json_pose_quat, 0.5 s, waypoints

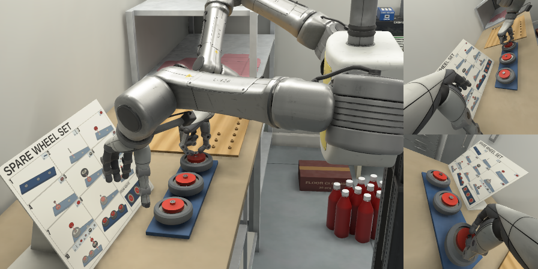R 490 -40 67, 0 0 -100, 79 61 0, 4, tips 17 36 122, 19 66 124, 7 47 80, -11 43 71. L 501 444 230, 0 0 -100, -71 70 0, 104, tips 9 10 133, 25 -112 135, 6 -113 135, -11 -113 131. Base. Camera 186 1227 708, 20 -89 -41, -98 -20 -4
{"right": {"position": [0.490, -0.040, 0.067], "rotation": [0.002, 0.440, 0.898, 0.001], "gripper": 0.004, "thumb": [0.017, 0.036, 0.122], "index": [0.019, 0.066, 0.124], "middle": [0.007, 0.047, 0.080], "ring": [-0.011, 0.043, 0.071]}, "left": {"position": [0.501, 0.444, 0.230], "rotation": [0.000, -0.385, 0.923, -0.003], "gripper": 0.104, "thumb": [0.009, 0.010, 0.133], "index": [0.025, -0.112, 0.135], "middle": [0.006, -0.113, 0.135], "ring": [-0.011, -0.113, 0.131]}, "base": [0.000, 0.000, 0.000]}

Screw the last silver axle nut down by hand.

{"right": {"position": [0.489, -0.041, 0.067], "rotation": [-0.001, 0.448, 0.894, -0.002], "gripper": 0.000, "thumb": [0.018, 0.041, 0.122], "index": [0.019, 0.061, 0.124]}, "left": {"position": [0.501, 0.444, 0.231], "rotation": [0.001, -0.391, 0.920, -0.002]}}
